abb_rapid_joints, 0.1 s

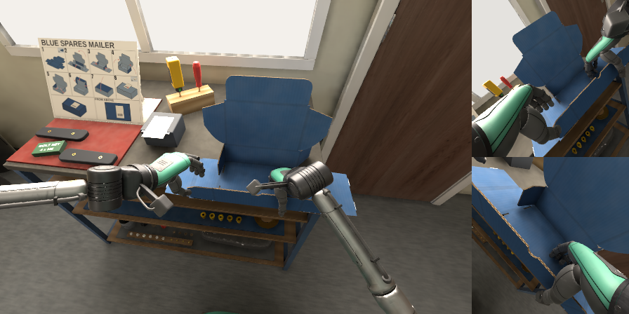R joints 18 14 -33 109 6 -81 22, 459 -54 781, -8 -3 -100, 96 25 -9, 79, tips 16 2 125, 21 93 125, 4 98 124, -12 89 122, -27 91 109. L joints 86 79 -113 133 8 -30 80, 431 172 860, 23 -21 -95, -89 34 -30, 41, tips 15 -19 124, 21 -75 125, 4 -75 125, -12 -76 122, -28 -78 109. Torso joints 254. Base. Head 8 41. Camera 130 12 1306, 67 10 -74, 14 -99 -2
T_ROB_R: MoveAbsJ [18.2,14.4,-33.3,109.2,6.5,-81.1,22.4], vmax, fine, tool0;
T_ROB_R: g_MoveTo 78.6;
T_ROB_R: Set_thumb [15.6,1.8,124.5];
T_ROB_R: Set_index [20.7,93.0,125.0];
T_ROB_R: Set_middle [3.7,97.8,124.3];
T_ROB_R: Set_ring [-12.3,89.1,121.7];
T_ROB_R: Set_little [-27.4,90.6,108.6];
T_ROB_L: MoveAbsJ [86.4,79.4,-112.9,132.6,8.1,-30.3,80.1], vmax, fine, tool0;
T_ROB_L: g_MoveTo 41.1;
T_ROB_L: Set_thumb [15.1,-18.6,124.4];
T_ROB_L: Set_index [21.0,-74.6,125.5];
T_ROB_L: Set_middle [4.1,-74.9,125.3];
T_ROB_L: Set_ring [-12.0,-76.2,122.1];
T_ROB_L: Set_little [-27.6,-77.8,108.9];
Set_torso [254.2];
Set_base [0.0,0.0,0.0];
Set_head [8.0,41.3];

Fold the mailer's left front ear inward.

T_ROB_R: MoveAbsJ [18.6,14.1,-33.3,107.4,7.4,-81.7,22.0], vmax, fine, tool0;
T_ROB_R: g_MoveTo 75.9;
T_ROB_R: Set_thumb [15.3,2.4,124.6];
T_ROB_R: Set_index [21.0,90.8,125.5];
T_ROB_R: Set_middle [4.1,94.9,125.5];
T_ROB_R: Set_ring [-12.3,88.9,121.7];
T_ROB_L: MoveAbsJ [82.8,87.2,-113.5,135.3,-4.6,-22.6,79.0], vmax, fine, tool0;
T_ROB_L: g_MoveTo 41.6;
T_ROB_L: Set_thumb [15.3,-18.9,124.5];
T_ROB_L: Set_index [21.0,-74.8,125.5];
T_ROB_L: Set_middle [4.1,-74.8,125.3];
T_ROB_L: Set_ring [-12.1,-76.7,122.0];
T_ROB_L: Set_little [-27.5,-78.0,108.9];
Set_base [0.1,0.2,0.0];
Set_head [7.9,41.1];
